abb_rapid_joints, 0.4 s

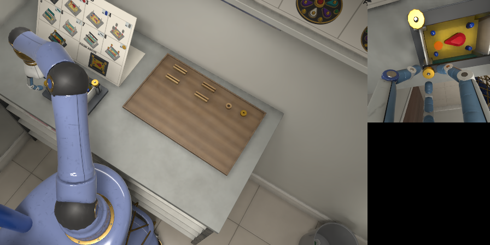R joints -29 47 40 86 -33 60 -151, 361 431 943, 0 -1 -100, -66 -76 1, 38, tips 0 -27 147, 23 13 146, -24 13 147. Torso joints 563. Base. Camera 39 -266 2079, 38 15 -91, 53 -85 7
MoveAbsJ [-29.2,46.9,40.3,86.2,-33.1,59.7,-151.4], vmax, fine, tool0;
g_MoveTo 38.1;
Set_thumb [0.0,-27.0,146.8];
Set_index [23.3,13.4,146.5];
Set_middle [-23.7,13.5,146.7];
Set_torso [563.0];
Set_base [0.0,0.0,0.0];

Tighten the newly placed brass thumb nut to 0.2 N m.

MoveAbsJ [-29.3,47.2,40.0,85.9,-33.2,59.5,-151.2], vmax, fine, tool0;
g_MoveTo 28.1;
Set_thumb [0.0,-22.0,146.8];
Set_index [19.3,11.4,146.5];
Set_middle [-18.7,10.5,146.7];
Set_base [0.0,-0.1,0.0];
